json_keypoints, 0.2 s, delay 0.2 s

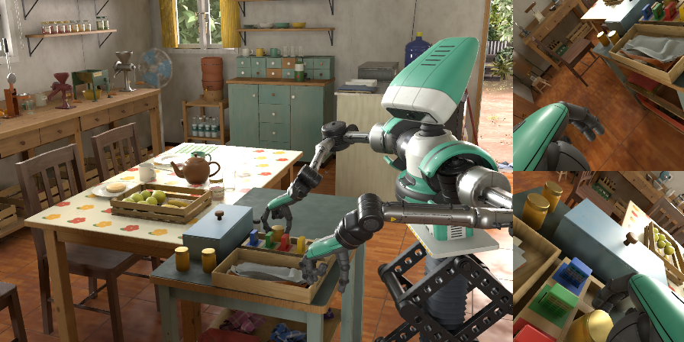R 484 -168 881, 1 0 -100, 91 -41 1, 50, tips 15 14 124, 24 79 125, 6 79 125, -10 41 63, -21 39 58. L 412 417 1003, 0 -1 -100, -78 63 0, 57, tips 15 -11 124, 24 -83 125, 6 -83 125, -10 -40 66, -22 -39 59. Base. Camera 590 1484 1594, -2 -96 -29, -100 3 -2
{"right": {"points": [482.3, -168.3, 1000.9, 451.9, -154.0, 880.5, 515.5, -182.8, 881.3], "thumb": [15.2, 14.3, 124.4], "index": [23.8, 79.1, 125.5], "middle": [6.0, 79.2, 125.5], "ring": [-9.9, 40.8, 62.8], "little": [-21.2, 38.7, 58.4]}, "left": {"points": [412.9, 417.8, 1122.9, 382.5, 440.8, 1002.9, 442.4, 392.8, 1003.0], "thumb": [14.6, -11.0, 124.3], "index": [23.8, -82.6, 125.3], "middle": [6.4, -82.9, 125.4], "ring": [-9.8, -40.0, 66.1], "little": [-21.6, -38.7, 59.2]}, "base": [0.0, 0.0, 0.000]}

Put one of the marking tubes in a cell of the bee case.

{"right": {"points": [482.4, -168.2, 1004.7, 450.1, -153.1, 884.3, 517.4, -183.6, 885.1], "thumb": [15.2, 12.6, 124.4], "index": [23.3, 80.8, 125.5], "middle": [6.0, 80.7, 125.5], "ring": [-9.8, 39.8, 65.8], "little": [-20.8, 38.6, 59.3]}, "left": {"points": [412.9, 417.7, 1122.8, 382.3, 440.9, 1002.8, 442.5, 392.7, 1002.9], "thumb": [14.8, -11.5, 124.3], "index": [23.8, -82.8, 125.3], "middle": [6.4, -83.1, 125.4], "ring": [-9.9, -40.1, 65.7], "little": [-21.1, -38.8, 58.5]}, "base": [0.0, -0.1, 0.001]}
